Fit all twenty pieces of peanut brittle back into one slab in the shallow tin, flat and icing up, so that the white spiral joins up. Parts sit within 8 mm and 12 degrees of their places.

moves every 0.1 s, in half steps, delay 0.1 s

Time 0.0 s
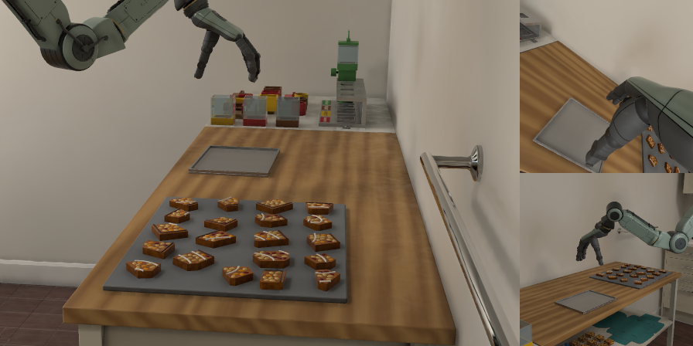C515 R479570750500600500599500487115t519487648i527625649m505626650r484626645e397548690

hold
B502500504
B508500515
B515500529
R502502502 B521501542
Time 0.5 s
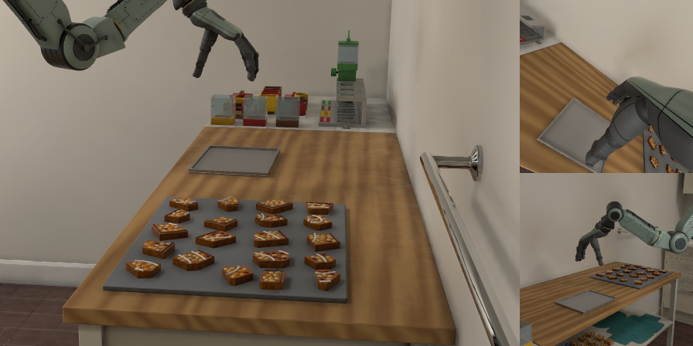C515 R477569754500600500600500490115t519487648i527625649m505626650r484626645e397548691

B525501550
R501502504 B528501553
R498500502 B527501552
B524501548
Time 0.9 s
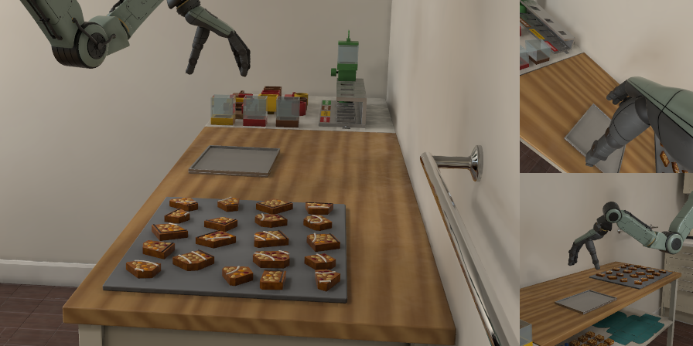C515 R470570774500600500600500505115t519487648i527625649m505626650r484626645e400547699

B519501538
R500498498 B513500525
B506500510
R501498496
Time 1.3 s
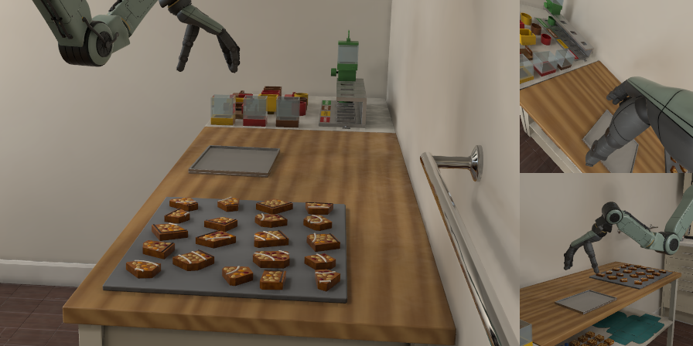C515 R464570787500600500599500516115t519487648i527625649m505626650r484626645e402547706

R499498496
hold
hold
hold
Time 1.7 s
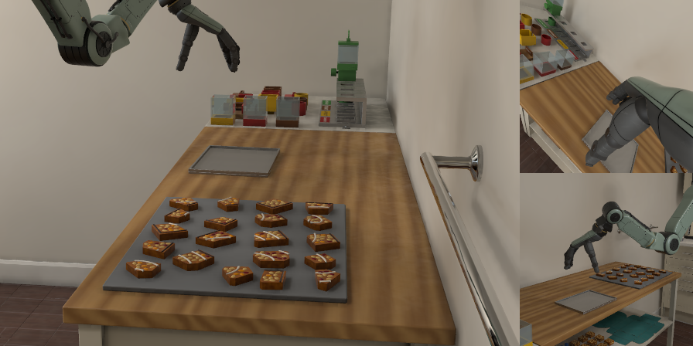C515 R464570786500600500599500516115t519487648i527625649m505626650r484626645e402548706

Rm500499500
Ri498500500m500486501r500492501
Ri495500500m500449484r500462497
Ri493500499m502432456r502428468
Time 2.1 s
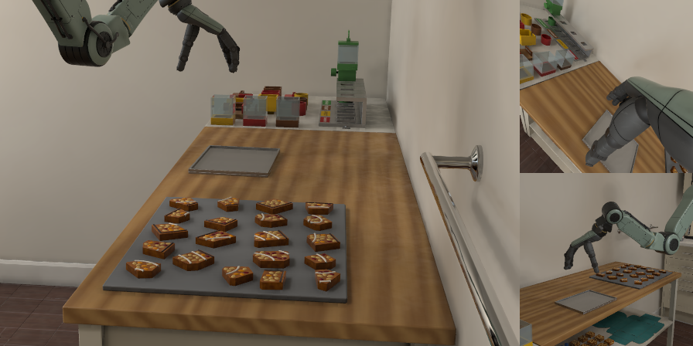C515 R464570786500600500599500516115t519487648i526625649m505617650r484621646e402548706

Rm503447447r502436444
Rm502478461r504465441
Rr502493465
Rm500498492
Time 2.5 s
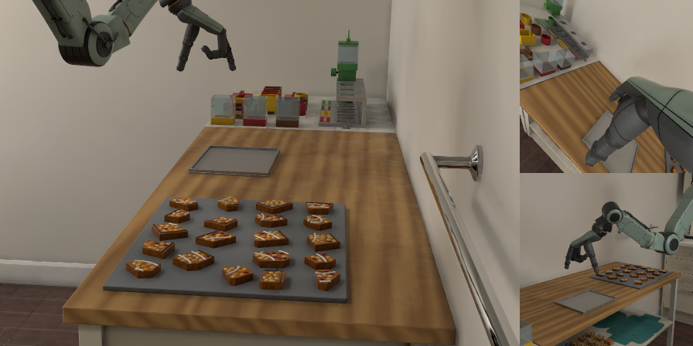C515 R464570786500600500599500515083t520487647i520625648m507553595r487549584e402548706

Rm500500495r500500496
hold
hold
R501504478498500502500t500501501i499492502
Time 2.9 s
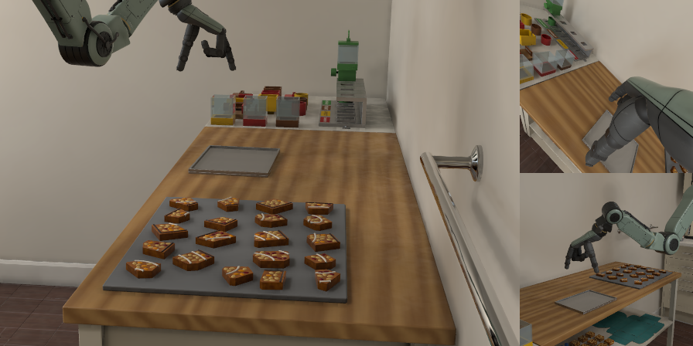C515 R464570786500600500599500516083t520487647i520625648m507552590r487549580e402548706

R504508453499500504500t500505501i500489502
R509514430499498506500t500508501i500487501
R511518412497498508500t500510501i500489500
R512520393495498509500t500510501i500490500
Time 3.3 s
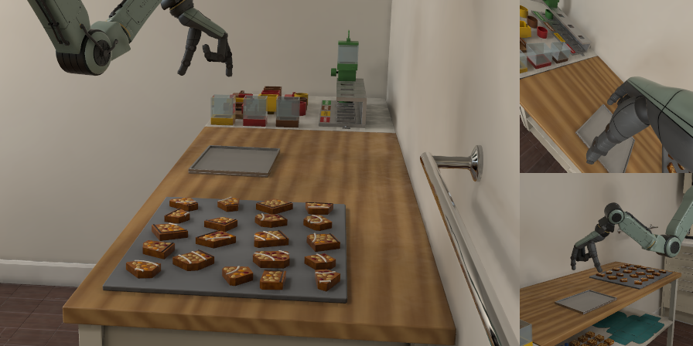C515 R465572775496600499599504516071t520492648i520612650m507553590r487549580e402552700

R513522383493498511500t500507500i500490497
R512526377493498511500t500505499i500489491
R512526375493496511500t500503498i501489486
R512524377493496511500t500506499i502492486
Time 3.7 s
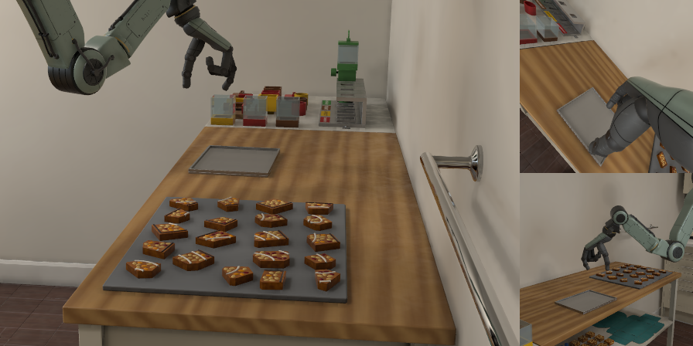C515 R468577749489599495598512518053t520502649i520597644m507553590r487549580e402560684

R514524377491498511500t500508500
R514526377491498511500t500509496i501498495
R514526377494498513500t500510488i500499497
R512524377493498511500t502512482
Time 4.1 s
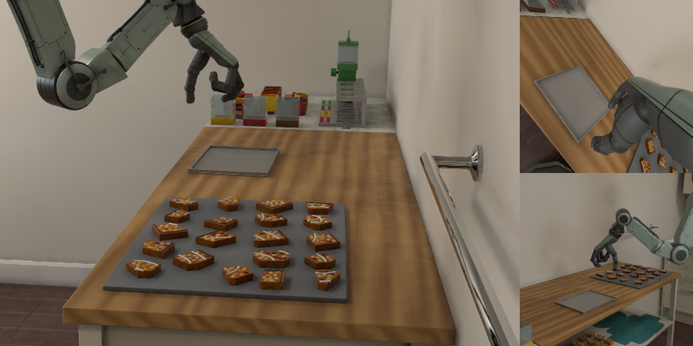C515 R471583721481598490596521519040t520512647i522590632m507553590r487549580e399565670

R512524377493498511500t501510491i500498499m500500499
R512526379493498511500t499508503i501492498m500500497r500500497
R514526379491498511500t499498501i500501500m501500500r500499500
R514524377491496511500t500500496i500501500m500500501r500500501
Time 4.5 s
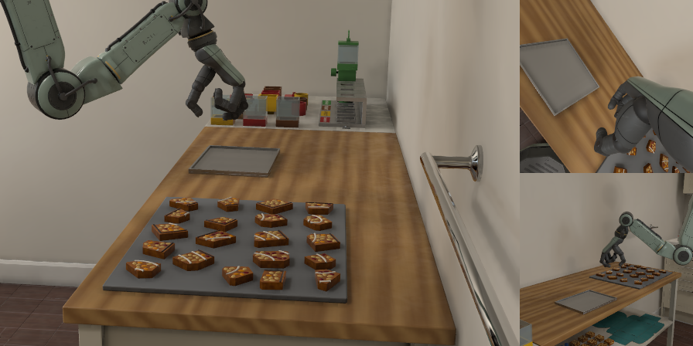C515 R474588694473595486593530520026t521524638i522585629m508553588r487549578e396567659

R512524377493496509500t501498492i499505501
R512526377493498509500
R514526377491498511500t501499496
R514524379491498511500t501500498
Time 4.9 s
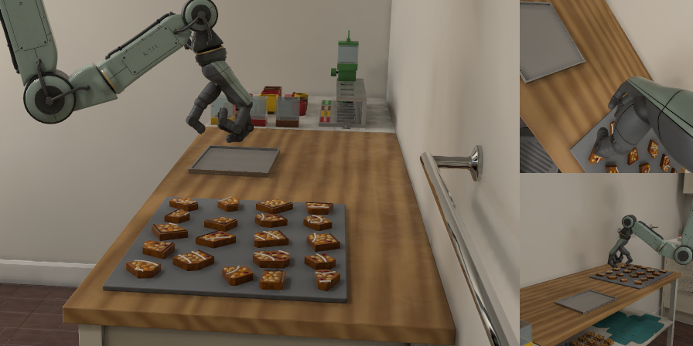C515 R476594666465592481590538521030t521522631i522590630m508553590r487549580e395568652

R514524379491498509500
R514526377491496509500
R514526377491496509500
R514524377491498509500
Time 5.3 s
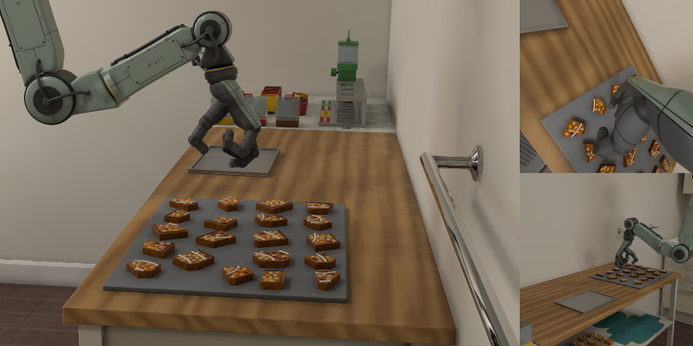C515 R479599639458588476586546521030t522523629i522590630m507553590r487549580e398568647

R515522383493498509500
R513520399493496509500
R509516418493496507500
R509512442
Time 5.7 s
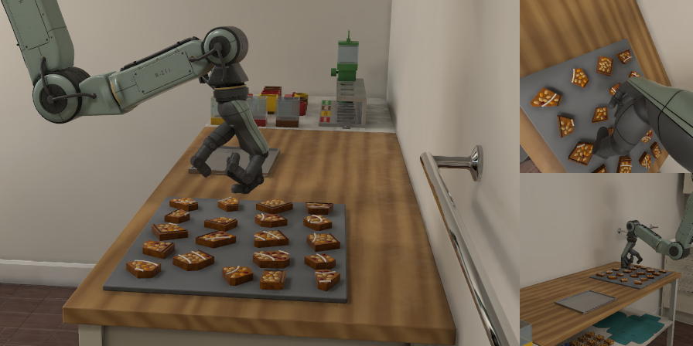C515 R481604614453583472582553520030t522523629i522590630m507553590r487549580e405565640

R505506465496500503500
R504502483
hold
hold
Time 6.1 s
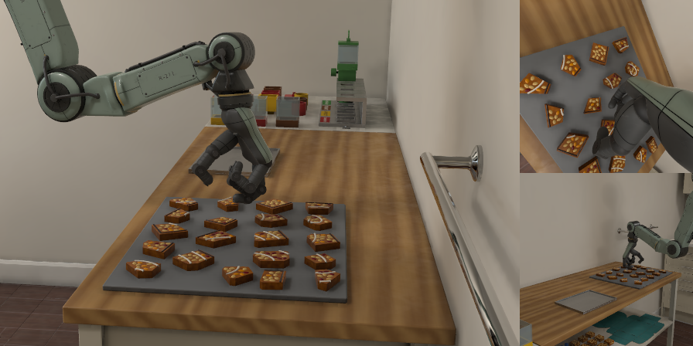C515 R482605607451582471581555519030t522523629i522590630m507553590r487549580e409564637

hold
hold
R508500483500492500500
R517500459500484500500
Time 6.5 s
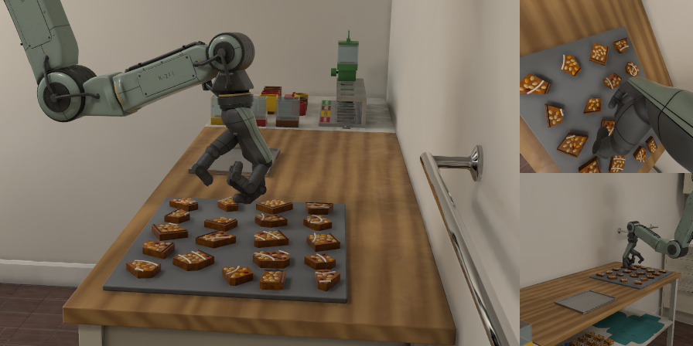C515 R483605606452582469581555521030t522523629i522590630m507553590r487549580e409564637

R526500438500478500500
R534500423500472498500
R540498406500464498500
R543498398500460500500
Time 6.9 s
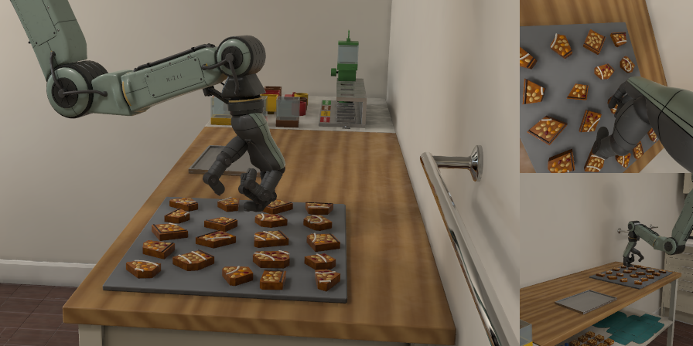C515 R491605589460582460574555538030t522523629i522590630m507553590r487549580e417560629

R538498406500466500500
R531498425498472498500
R520498449498480498500
R512498470500488498500
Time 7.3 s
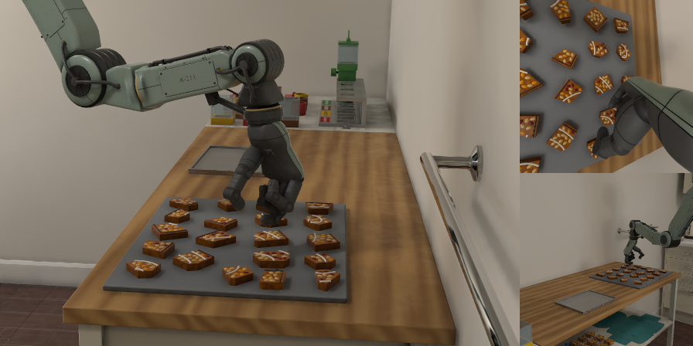C515 R498605572469582452564555553030t522523629i522590630m507553590r487549580e425553620

R506500485500494498500
hold
hold
hold
hold
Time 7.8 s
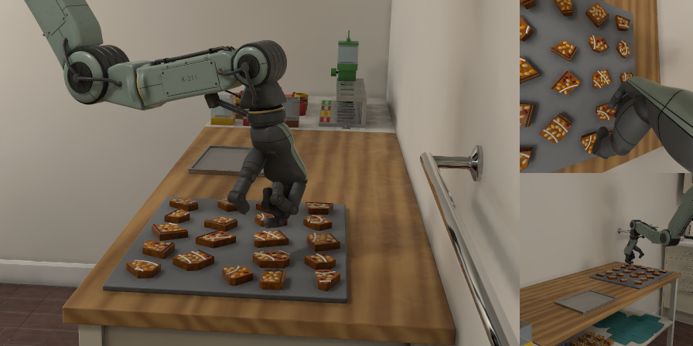C515 R499605570471582451563555555030t522523629i522590630m507553590r487549580e426552619

hold
R489494481502510498500
R478490458503520496500
R467486436505530493500
R459482419507538491500
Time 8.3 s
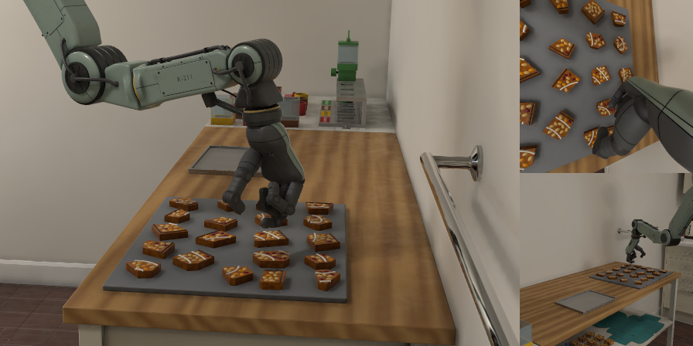C515 R497604565469583454568553551030t522523629i522590630m507553590r487549580e425552617

R451476402507546489500
R443474392505550489500
R449480406505544489500
R460484425503534492500
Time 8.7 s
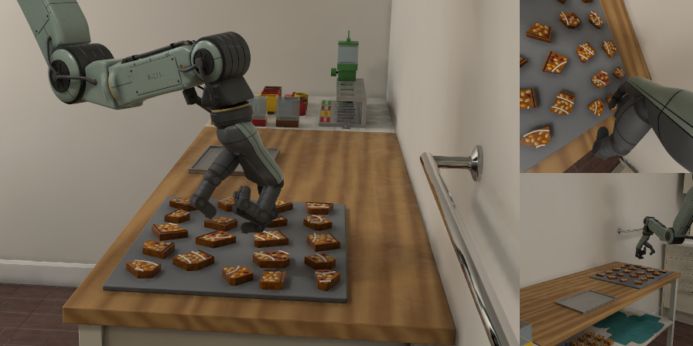C515 R485599543462588472586544524030t522523629i522590630m507553590r487549580e420549604

R471488449501524494500
R482492468499516496500
R492496485498508498500
hold
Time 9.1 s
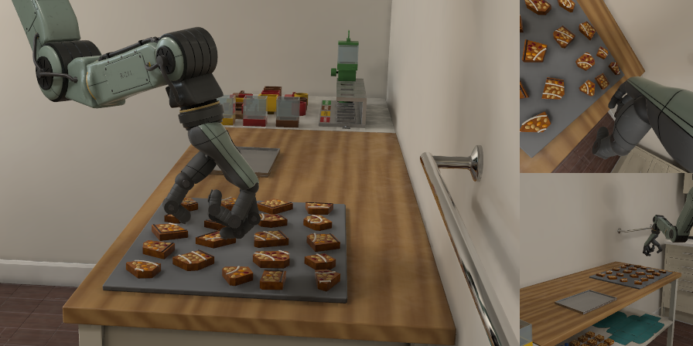C515 R479597533462590480591540510030t522523629i522590630m507553590r487549580e418548600

hold
hold
R500498500
hold
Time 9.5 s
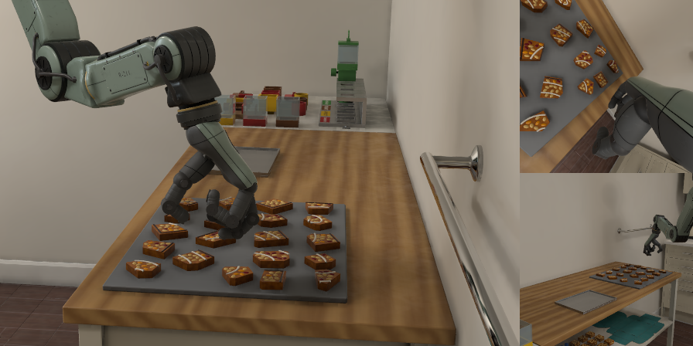C515 R479597533462590480591540509030t522523629i522590630m507553590r487549580e418548600

hold
R500500500
R501500504
R505502520500508502500
R511504541500516502500
R519508564501524504500
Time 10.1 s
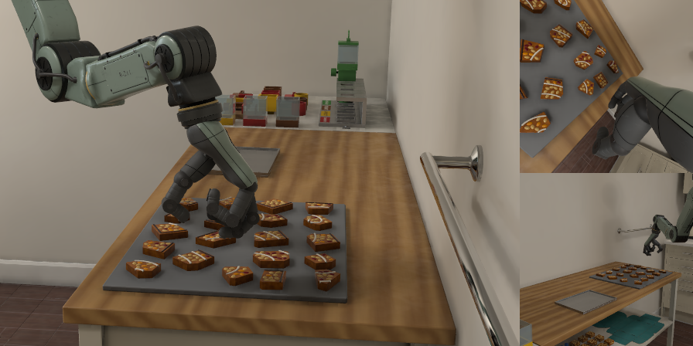C515 R480597534461590481591541507030t522523629i522590630m507553590r487549580e418548601

R523510584501532506500
R529510599499538506500
R531512611501542508500
R531514615503544508500
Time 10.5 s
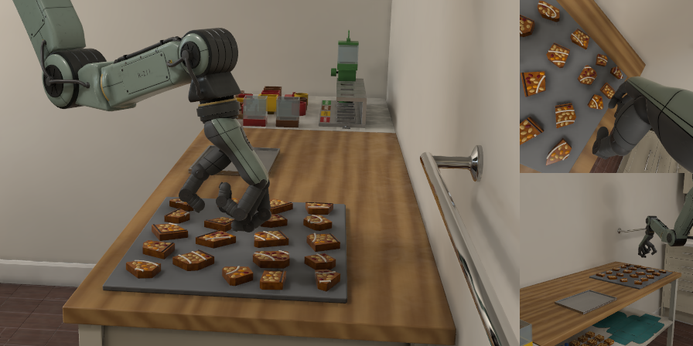C515 R485599555454588492588544482030t522523629i522590630m507553590r487549580e419554614

R531514613503546508500
R529512613503546508500
R529512613503546508500
R529514613505546505500
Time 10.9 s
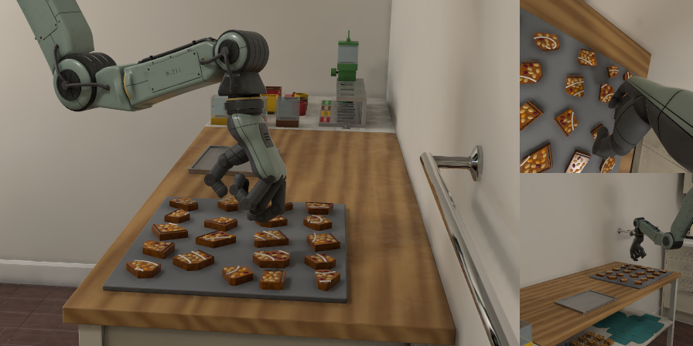C515 R491602582449586511574549454030t522523629i522590630m507553590r487549580e422556625

R529512611505544505500
R525510596505538505500
R520508574504530503500
R515506551504522501500
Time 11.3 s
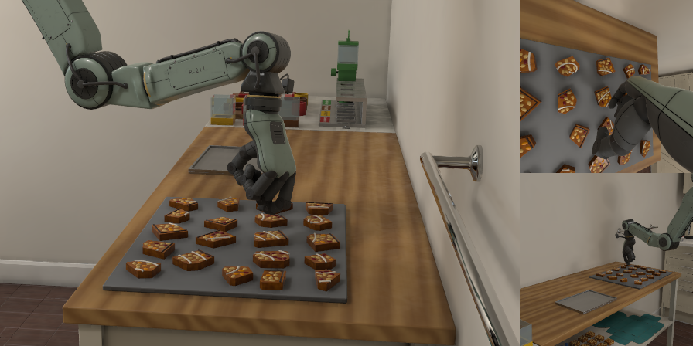C515 R497605605452583528554553435030t522523629i522590630m507553590r487549580e425556632

R508504533504514501500
R504502516
R501500504
hold
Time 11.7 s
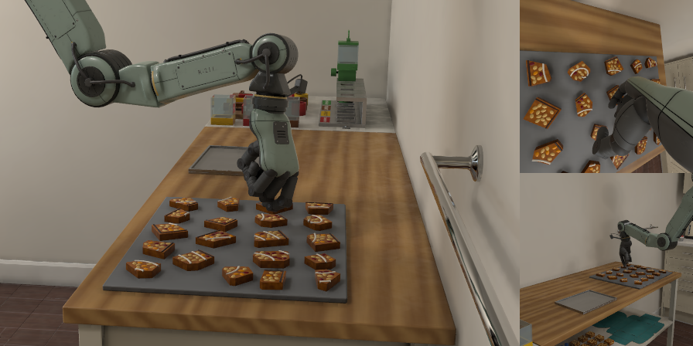C515 R498605611454582534548555432030t522523629i522590630m507553590r487549580e426556633

hold
hold
R496500482500510500500
R489500461500520500500
R484498440500528500500
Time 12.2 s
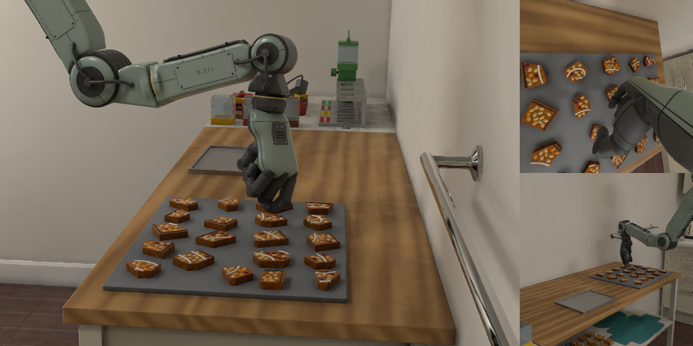C515 R498605609456582536544555429030t522523629i522590630m507553590r487549580e425556632

R478498422500534500500
R474500409500542500500
R471500399500548500500
R470500393498548500500
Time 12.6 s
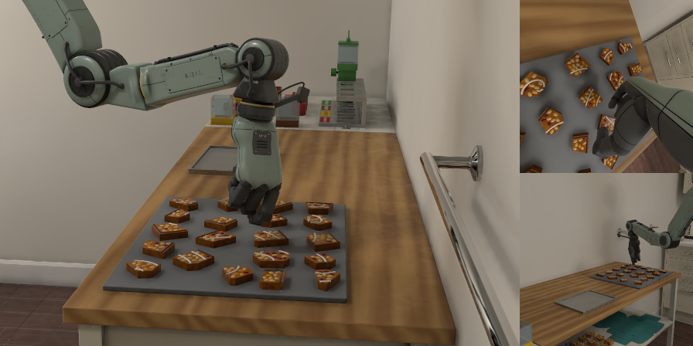C515 R493605591468582548522556420030t522523629i522590630m507553590r487549580e425555625

R470500397498548500500
R474498413498542500500
R479500430498532500500
R486500451498522500500
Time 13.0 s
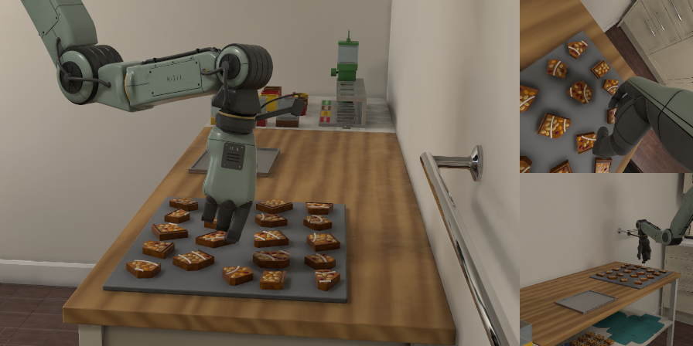C515 R488605571486582556494556417030t522523629i522590630m507553590r487549580e424551614

R492500471498514500500
R496500486498508500500
hold
hold
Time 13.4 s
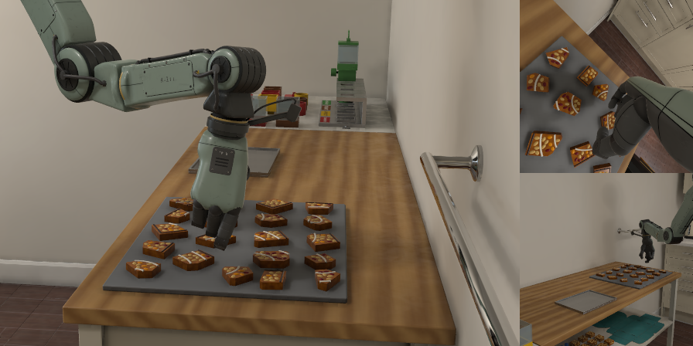C515 R487605565491582557486555418030t522523629i522590630m507553590r487549580e424550610

hold
hold
R511504491498498498500t499499502i499501502
R524510481494496499500
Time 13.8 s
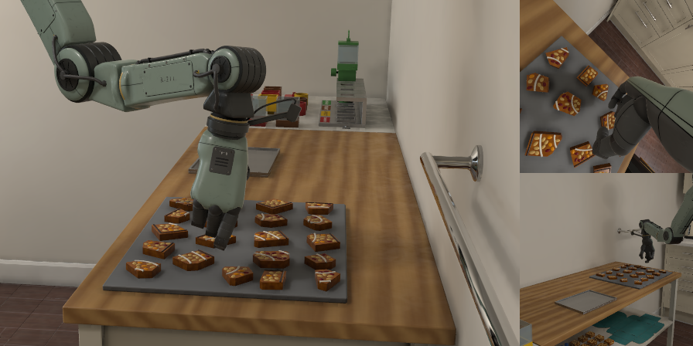C515 R487605565491582556486555418030t522523629i522590630m507553590r487549580e424550610

R535514471488496500500i500500501
R543520462484496498500
R553524455479496495500
R558526452475494495500
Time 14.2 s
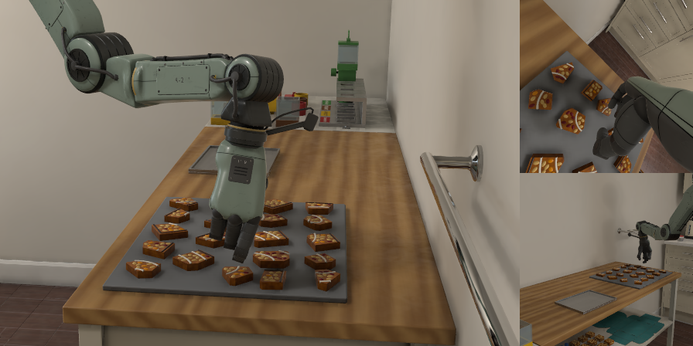C515 R495609557491587548489547412031t521522631i522591632m507553590r487549580e429545608

R551524459471496494500
R540522468469498492500
R526518482469500494500
R515512492469500494500
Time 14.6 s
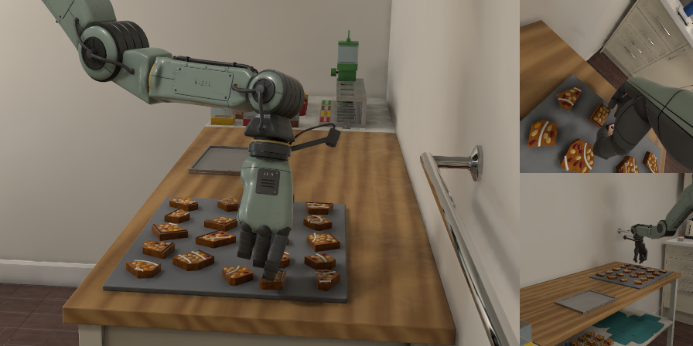C515 R506615547493596527494526404031t521522631i522591632m507553590r487549580e436540608

R504506499471502492500
R501502504475502493500
R499502504477502495500
R499502504481502496500
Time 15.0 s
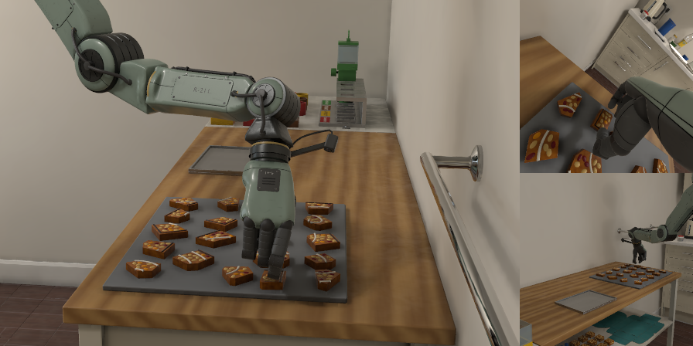C515 R507616547498600509494509401031t521522631i522591632m507553590r487549580e433546614

R498500502488502498500
R500498502492500497500
hold
R500502500498500500500
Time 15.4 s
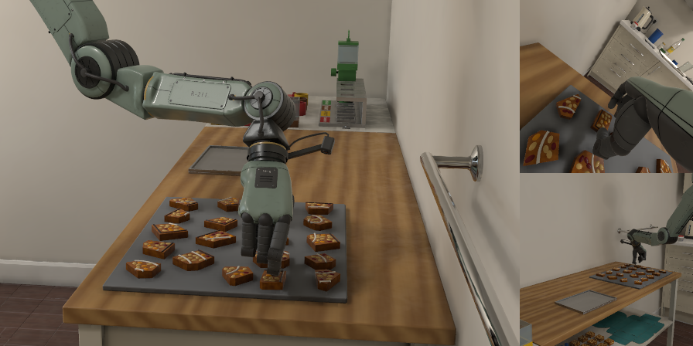C515 R507616547500600500493500400031t521522631i522591632m507553590r487549580e429550618

hold
hold
R500498500
hold
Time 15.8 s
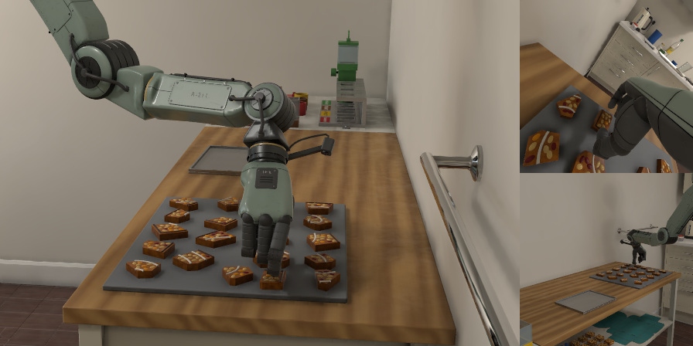C515 R507617547500600500493500400031t521522631i522591632m507553590r487549580e430550618

R500498500e498516500
Re498528500
Re498534500
Re498534500
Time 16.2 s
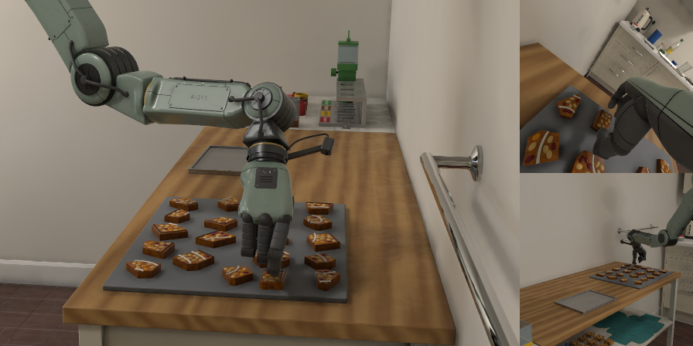C515 R507616547500600500493500400031t521522631i522591632m507553590r487549580e429553618

Re500536500
Re500532500
R500500500e500524500
R500502500e500516500
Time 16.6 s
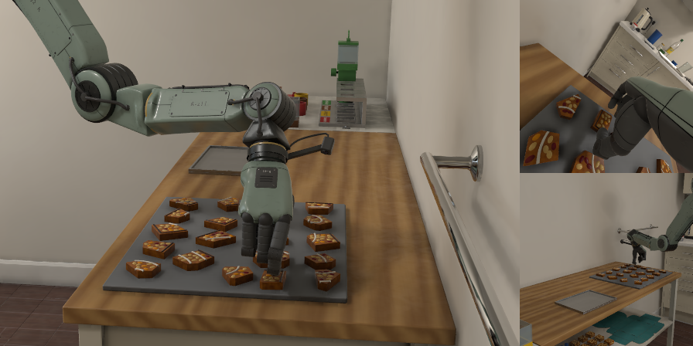C515 R507616547500600500493500400031t521522631i522591632m507553590r487549580e429561619

hold
hold
hold
hold
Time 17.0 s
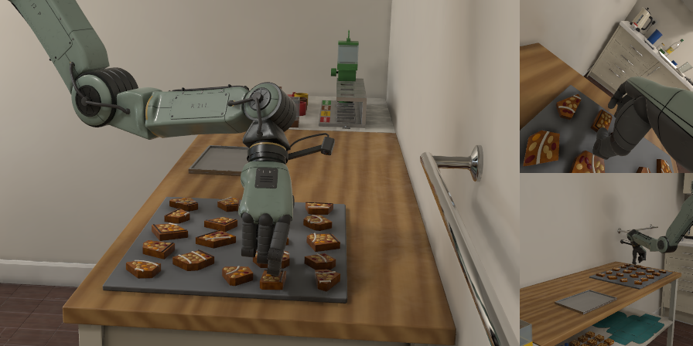C515 R507616547500600500493500400031t521522631i522591632m507553590r487549580e429562618

R500500500
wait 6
R498508500
R496518499
R498520498
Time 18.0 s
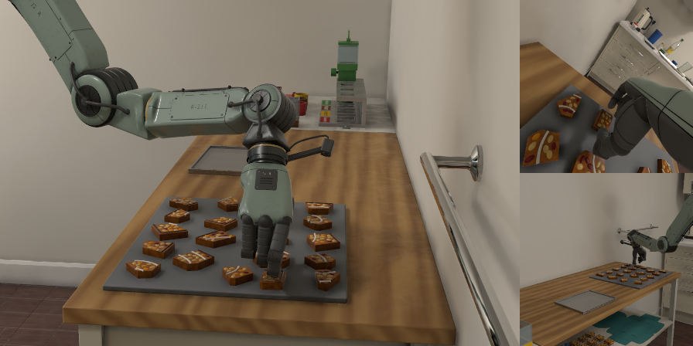C515 R507618547500600500493500400031t521522631i522591632m507553590r487549580e429562618

R500516500
R500510500
hold
hold
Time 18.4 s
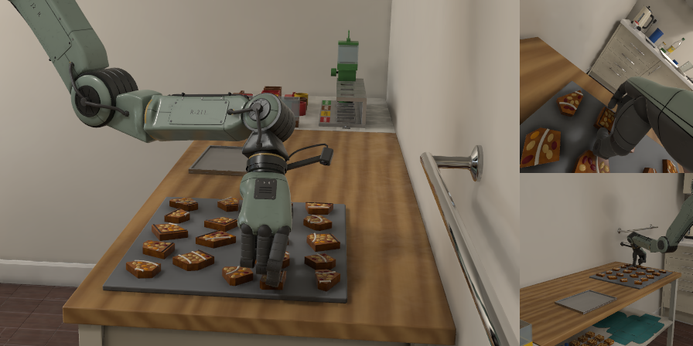C515 R507621547500600500493500400031t521522631i522591632m507553590r487549580e429562618

hold
Rt501503498i501497499
Rt501505498i501495499
hold
Rt500501499i500496499
Rt499499501i500498499m500500499r500500499
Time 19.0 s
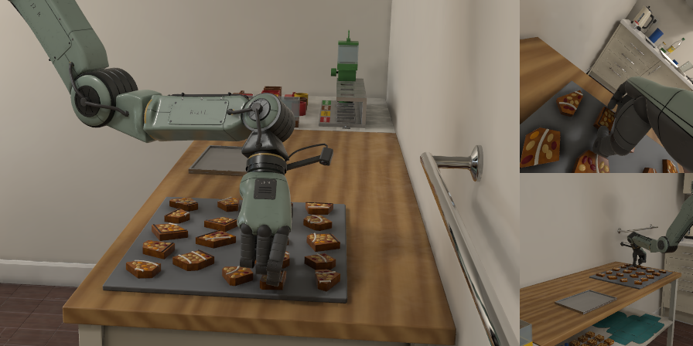C515 R507621547500600500493500400026t522524629i522587631m507553590r487549580e429563618

Rt500502500i501495498m500500497r500500497
Rt500505500i501494498m500500496r500500496
Rm501500496
R500496502t501507497i501492498m501500496r500500497
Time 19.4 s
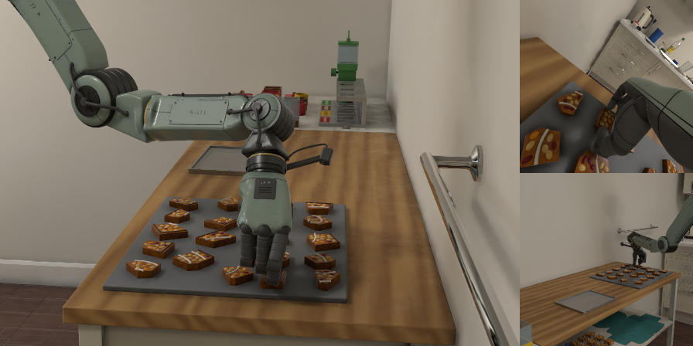C515 R507621547500600500493500400027t522524630i522586630m508553586r487549576e429562618

R500488502m500500496r500500497
R499478508m500500496r500500497
R497468521500496500500m500500496r500500497
R494470545500490500500m500500496r500501497
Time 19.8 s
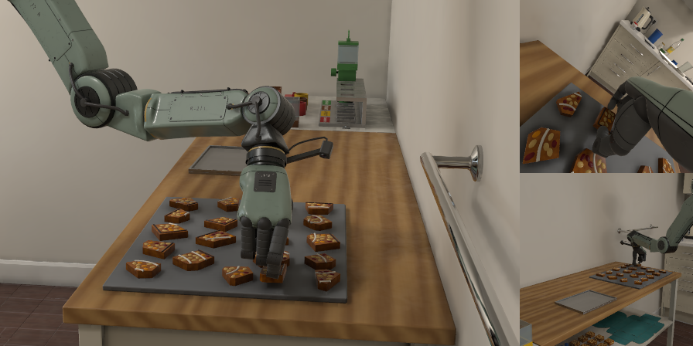C515 R506616549500600500494500400027t523524630i522587631m508553581r487549573e428564620

R490482576500486500500
R487494603500480500500m500500497r500501497
R483498619500476500500
R482500627500474502500m500501498r500501497
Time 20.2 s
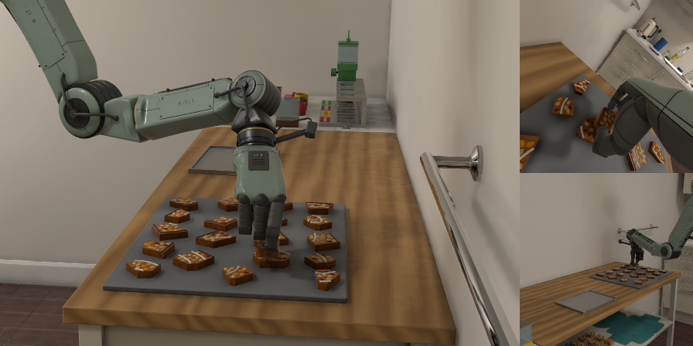C515 R504613566501600499506499400027t523524630i522587631m508553577r487550570e421570628

R483502629502474502500
R483502629502474502500
R483502631502474500500
R483502631502474500500
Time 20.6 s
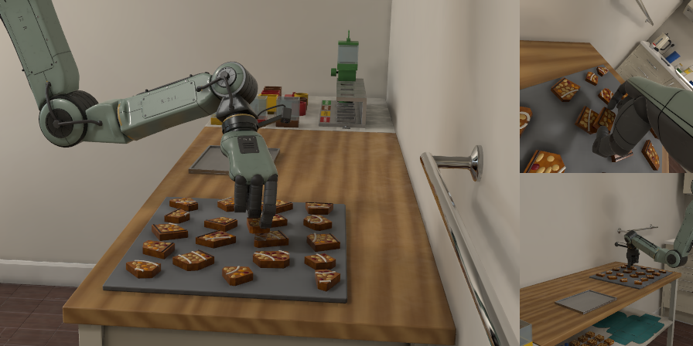C515 R500613594500600499525499403027t523524630i522587631m508554576r487551567e408577640

R483502629502474502500
R483502629502472502500
R483502629502472502500
R483502629502474502500
